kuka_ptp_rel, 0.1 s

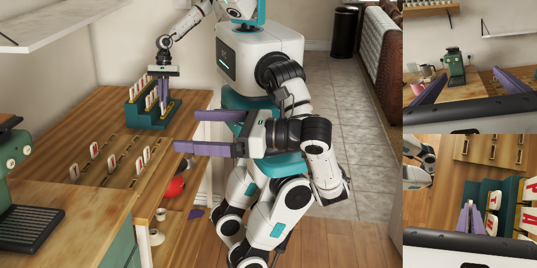R joints 26 114 -53 124 -65 47 -59, 299 -400 79, 14 29 -95, 90 -44 -1, 7. L joints -12 40 73 116 -66 83 -31, 363 452 366, 85 -52 -7, -52 -85 5, 128. Torso joints 349. Base. Camera 529 1238 760, -21 -87 -45, -97 25 -3

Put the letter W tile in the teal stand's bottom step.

R: PTP_REL {A1 -0.37, A2 -0.36, A3 -0.04, A4 -0.11, A5 -0.59, A6 -0.31, A7 0.36}
R: GRIP(0.0)
